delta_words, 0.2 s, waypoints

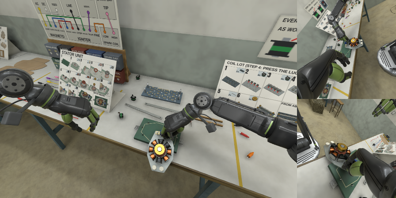R 107 526 336, -1 100 0, -99 -1 -17, 0, tips 12 55 118, 22 44 123, 7 65 124, -10 42 56, -22 41 51. L -218 377 278, -1 100 -1, -96 -1 -27, 24, tips 15 -27 124, 24 -66 125, 6 -66 126, -10 -41 66, -21 -39 60. Base. Head 6 41. Camera 1382, 0 66 75, 100 0 0

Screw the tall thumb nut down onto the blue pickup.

R right 2 away 4 tipaway 0 open 1t504497500i500504500m499495498r500500502l501499502 L right 0 open 1t500501500r500500499l500500500 B500500500 E501500
